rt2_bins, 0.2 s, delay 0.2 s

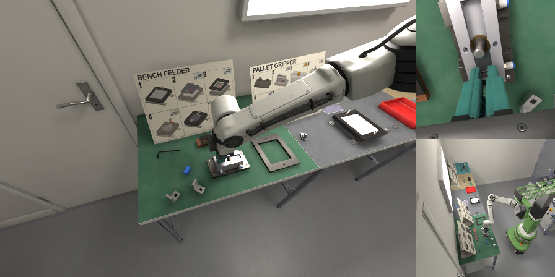R 791 7 72, 0 0 -100, -100 9 0, 9. Base. Head -22 50. Camera 513 167 573, 59 -23 -77, -37 -93 0

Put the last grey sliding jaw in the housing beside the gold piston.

0 128 128 128 128 128 128 203 128 128 128 128 128
